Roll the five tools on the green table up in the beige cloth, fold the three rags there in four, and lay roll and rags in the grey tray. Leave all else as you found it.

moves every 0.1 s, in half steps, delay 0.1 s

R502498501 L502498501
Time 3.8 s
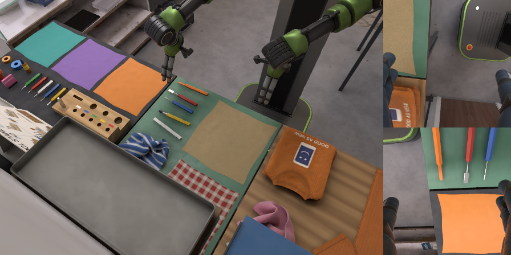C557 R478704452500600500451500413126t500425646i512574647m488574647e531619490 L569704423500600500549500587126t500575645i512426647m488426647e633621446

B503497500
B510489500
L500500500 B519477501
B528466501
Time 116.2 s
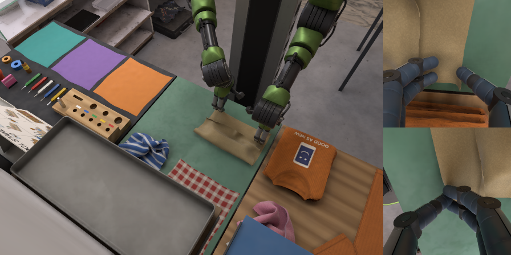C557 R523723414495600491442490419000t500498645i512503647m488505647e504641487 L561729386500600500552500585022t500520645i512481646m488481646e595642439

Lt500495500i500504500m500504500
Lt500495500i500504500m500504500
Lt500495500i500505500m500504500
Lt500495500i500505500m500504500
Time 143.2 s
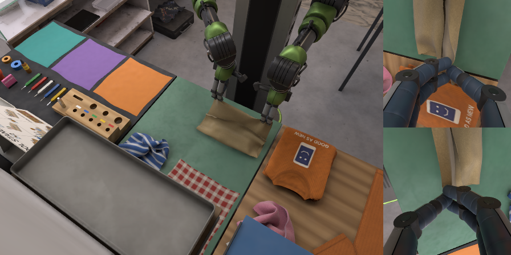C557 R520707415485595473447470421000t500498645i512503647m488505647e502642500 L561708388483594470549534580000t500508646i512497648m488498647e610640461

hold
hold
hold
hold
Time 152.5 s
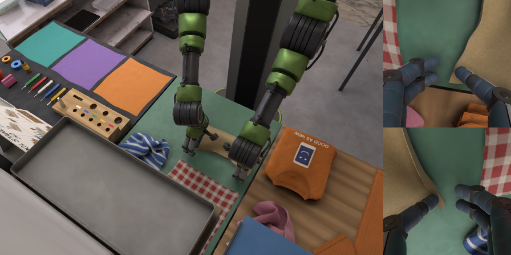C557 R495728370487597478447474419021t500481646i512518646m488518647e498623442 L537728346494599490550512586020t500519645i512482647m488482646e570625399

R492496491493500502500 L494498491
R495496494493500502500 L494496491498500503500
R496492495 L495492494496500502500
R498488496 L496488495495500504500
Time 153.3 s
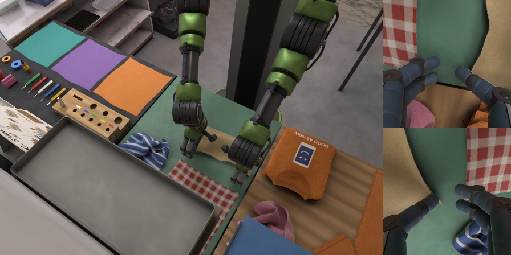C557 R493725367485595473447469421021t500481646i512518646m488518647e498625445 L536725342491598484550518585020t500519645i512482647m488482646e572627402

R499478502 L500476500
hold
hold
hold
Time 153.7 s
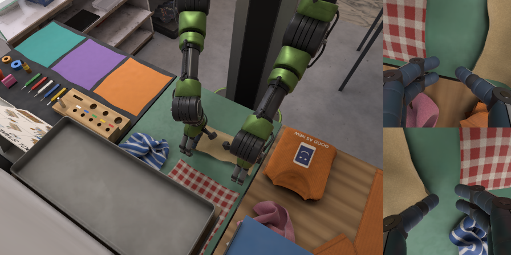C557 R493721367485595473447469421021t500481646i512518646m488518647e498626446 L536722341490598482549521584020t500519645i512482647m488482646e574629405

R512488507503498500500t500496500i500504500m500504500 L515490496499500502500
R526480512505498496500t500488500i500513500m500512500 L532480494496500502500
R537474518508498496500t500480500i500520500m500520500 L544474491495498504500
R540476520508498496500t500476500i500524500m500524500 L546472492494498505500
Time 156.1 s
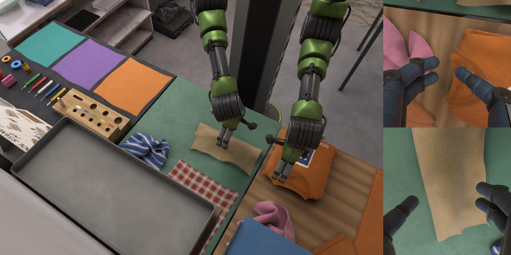C557 R529718378496600492450491414075t500453646i512546646m488545647e511625445 L566711338483594470546534582020t500519645i512482647m488482646e592639422

hold
hold
hold
R500498503
hold
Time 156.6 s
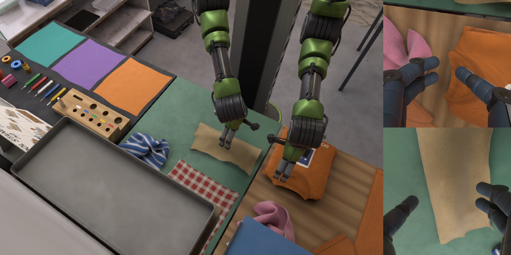C557 R530719378495600493450491414075t500453646i512546646m488545647e511624444 L566711339483594471546534582020t500519645i512482647m488482646e592639423

hold
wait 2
R499510502497500500500
R497522500494498501500
R497530500
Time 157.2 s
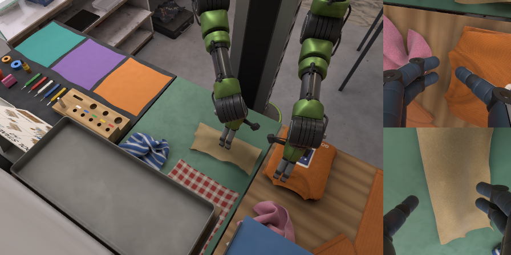C557 R530720378495600492450491414075t500453646i512546646m488545647e511624443 L566711338483594471546534582020t500519645i512482647m488482646e592639423

R497530500
R499526502499498502500
R499522502498498503500
R499518504495500504500
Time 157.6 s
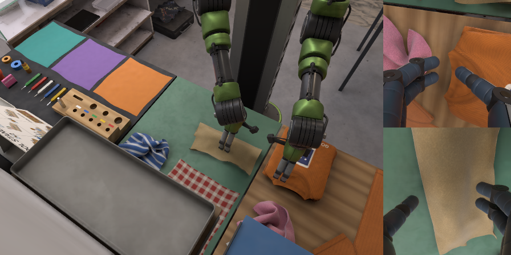C557 R530725377495599490451489413075t500453646i512546646m488545647e512620438 L566711338483594470546534582020t500519645i512482647m488482646e592639423

R499516504
R499514504494500501500
R500510503496500502500
R500506503
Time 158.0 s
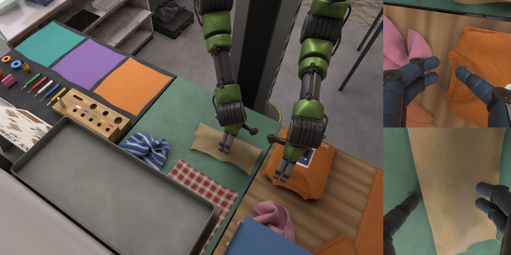C557 R529728377493599488451486414076t500453646i512546646m488545647e513619438 L566711339483594470546534582020t500519645i512482647m488482646e592639423

L499498502
R499506504
hold
R499506504
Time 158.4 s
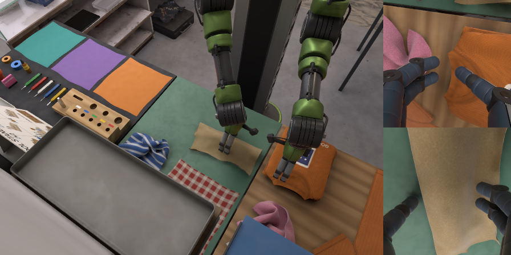C557 R530728377493599488451486414076t500453645i512546646m488545647e513618437 L566711339483594470546534582020t500519645i512482647m488482646e592639423

Rt500505500i500496500m500496500
R499506504496500502500t500512500i500488500m500488500
Rt500512500i500488500
Rt500513501i500488500m500488500
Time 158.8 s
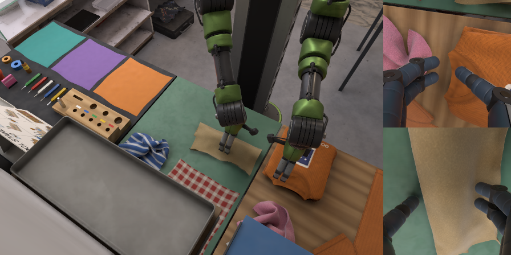C557 R530728378493599488452486414065t500457645i512539647m488539647e513619437 L566711339483594470546534582020t500519645i512482647m488482646e592639423

Rt500512501i500488500m500488500
Rt500512500i500489500m500488500
Rt500505500i500495500m500494500
Rt500504499i500497499m500496499
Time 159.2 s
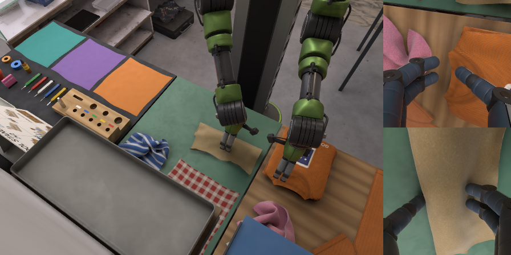C557 R530728377493599487452485414052t500463646i512532647m488532648e513619438 L566711339483594470546534582020t500519645i512482647m488482646e592639423

Rt500510498i500493498m500492498
Rt500515497i500489497m500488497
Rt500516497i500488497
Rm500488497
Rt500512498i500492498m500491498
Rt500507500i500495500m500494499
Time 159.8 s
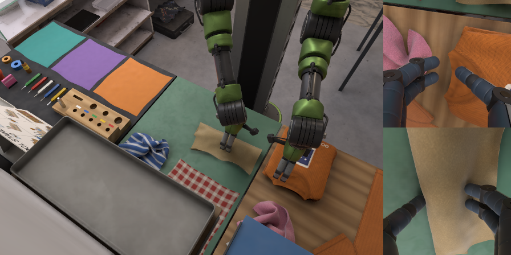C557 R530728377492599487452485414050t500464645i512531646m488531647e513619438 L566711339483594470546534582020t500519645i512482647m488482646e592639423

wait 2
Rt500508499i500494499
Rt500509499i500493499m500493499
Rt500510499i500492499m500492499
Rt500511498
Rt500512498i500491498m500491498
Rt500511498
Rt500507499i500495499m500494499
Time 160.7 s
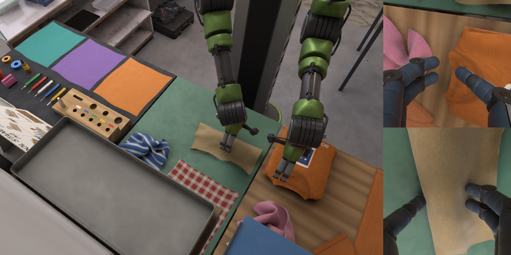C557 R530728377492599486452484414051t500464645i512532646m488531647e513619438 L566711339483594470546534582020t500519645i512482647m488482646e592639423

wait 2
Ri500494499
Rt500508499i500493499m500493499
Rt500509499i500492499m500492499
Rt500510499m500491499
Rt500508499i500493499m500493499
Rt500507499i500494499m500494499
Ri500495499
R498502506t500503500i500499500m500499500
R498500506t500496501i500506500m500506500
R498496506t500493501i500511500m500511500
R498494506t500492501i500511500m500511500
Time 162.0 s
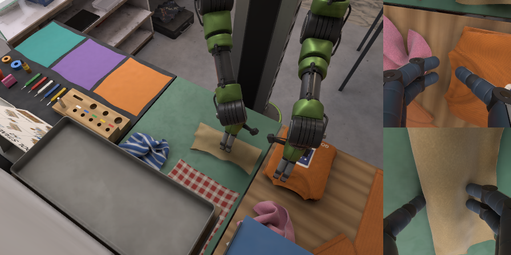C557 R530728377492599486452484414054t500463645i512534646m488534647e513620439 L566711339483594471546534582020t500519645i512482647m488482646e592639423

R498494506t500491500i500507500
R499492504t500493500m500503500
Rt500497500
Rt500501500
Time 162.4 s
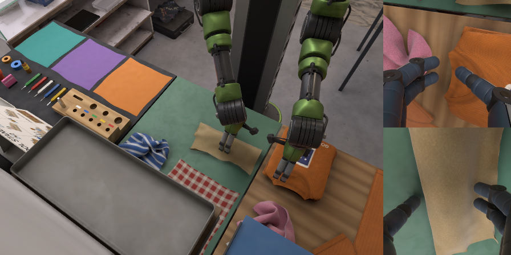C557 R529727377492599487452485414072t500454645i512543646m488543647e512622441 L566711339483594471546534582020t500519645i512482647m488482646e592639423

hold
hold
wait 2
R500496503e498512506 L500504503e500506497
Re497530518 L500514503e500516497
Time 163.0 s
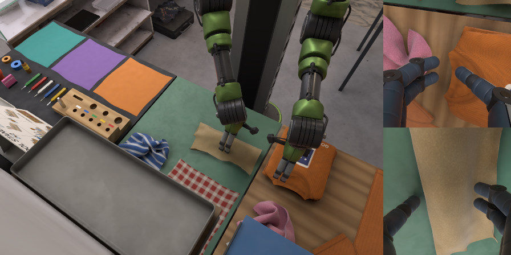C557 R529727377492599487452485414071t500455645i512543646m488543647e512622441 L566711339483594471546534582020t500519645i512482647m488482646e592639423

Re495548526 L500526503e500528497
Re494554528 L499532502e500534497
R498500503e495552524 L499532502e500534497
R499500502e496538515 L499524502e500528497
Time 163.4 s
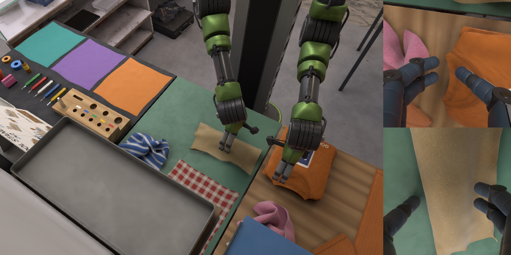C557 R530727377492599487452485414071t500455645i512543646m488543647e511631446 L566715339483594471546534582020t500519645i512482647m488482646e592644423

Re498522506 L499514502e500516500
hold
hold
hold
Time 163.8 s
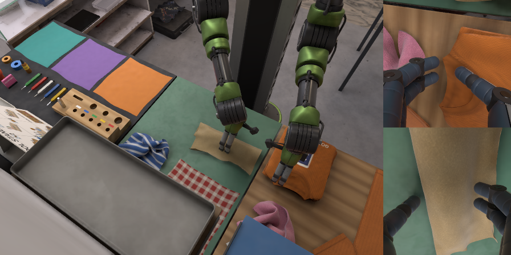C557 R530727377492599487452485414071t500455645i512543646m488543647e511634448 L566718338483594470546534582020t500519645i512482647m488482646e592647423

R499502502504500498500
R499504502509500494500
R497506500512500491500
R497506500513500492500 Lt500500501
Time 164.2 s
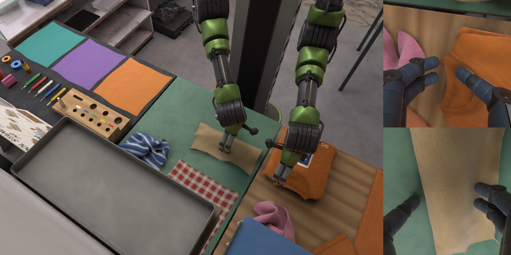C557 R530728377495599491451489413071t500455645i512543646m488543647e511631443 L566718338483594471546534582020t500519645i512482647m488482646e592647423

R497506500510500493500
R499504502509500494500
Lt500501500
hold
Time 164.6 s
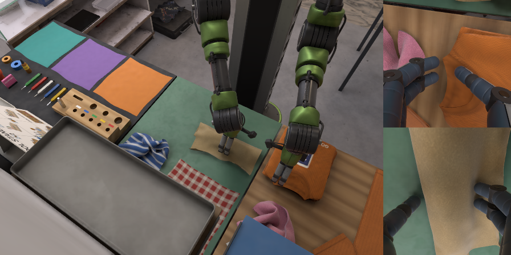C557 R529729377498600497451496413070t500456645i512543646m488543647e511625435 L566718338483594471546534582020t500519646i512482647m488482646e592647423

hold
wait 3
R499498504
hold
R498496506
